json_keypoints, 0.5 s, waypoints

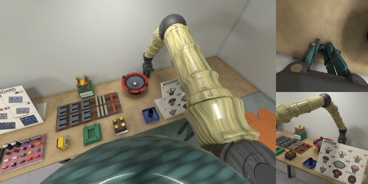R 896 -386 23, 1 0 -100, -3 100 0, 23. Base. Head -19 52. Camera 122 -26 847, 58 -20 -79, -33 -94 0
{"arm": {"points": [895.2, -386.0, 142.6, 896.6, -407.8, 22.7, 895.2, -364.5, 22.6]}, "base": [0.0, 0.0, 0.000], "head": [-0.334, 0.908]}

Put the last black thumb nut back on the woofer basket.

{"arm": {"points": [895.8, -386.0, 183.0, 897.1, -404.9, 63.1, 895.9, -367.5, 63.0]}}
